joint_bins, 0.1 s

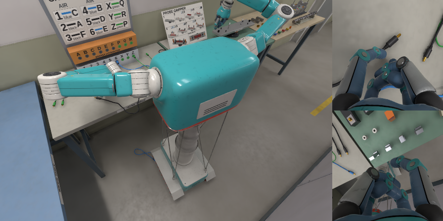R joints 62 95 -36 114 -75 94 19, 400 -404 1118, 19 7 -98, -92 -33 -20, 0, tips 0 16 97, 15 0 123, 0 -16 71, -15 0 123. L joints 55 84 -74 135 -131 91 130, 361 431 893, 26 45 -85, 42 74 53, 0, tips 0 -17 97, 12 0 122, 0 16 71, -12 0 122. Torso joints 448. Base. Camera -424 404 1597, 55 -29 -78, -45 -89 1

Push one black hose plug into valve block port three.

128 129 128 128 128 128 128 0 128 128 128 128 128 128 128 128 128 128 128 128 128 128 128 128 128 128 128 0 128 128 128 128 128 128 128 128 128 128 128 128 128 128 128 128
